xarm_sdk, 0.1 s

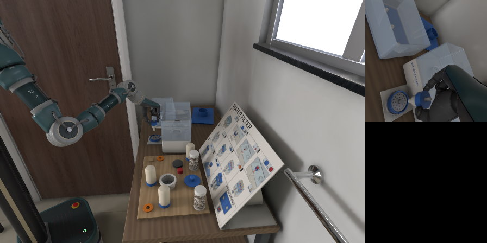R 574 -221 117, 1 -25 -97, 100 7 0, 19, tips 16 23 124, 16 71 125, 7 45 63, -10 43 56, -22 42 51. Base. Camera 138 -1043 628, 53 70 -49, 80 -60 0
arm.set_servo_cartesian([573.5, -220.6, 116.7, -179.8, 14.5, 94.1])
arm.set_gripper_position(171)
arm.move_thumb(15.9, 23.4, 124.4)
arm.move_index(15.7, 70.5, 125.3)
arm.move_middle(6.5, 44.9, 62.9)
arm.move_ring(-10.0, 43.0, 55.9)
arm.move_little(-21.9, 42.0, 50.6)
base.move(0.0, 0.0, 0.0)

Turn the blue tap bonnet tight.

arm.set_servo_cartesian([572.9, -222.0, 116.2, -179.8, 13.8, 122.1])
arm.set_gripper_position(184)
arm.move_thumb(14.9, 23.3, 124.3)
arm.move_index(15.7, 71.2, 125.3)
arm.move_middle(6.6, 44.3, 62.9)
arm.move_ring(-10.1, 43.2, 55.8)
arm.move_little(-21.4, 41.6, 50.9)
base.move(0.1, 0.0, 0.0)
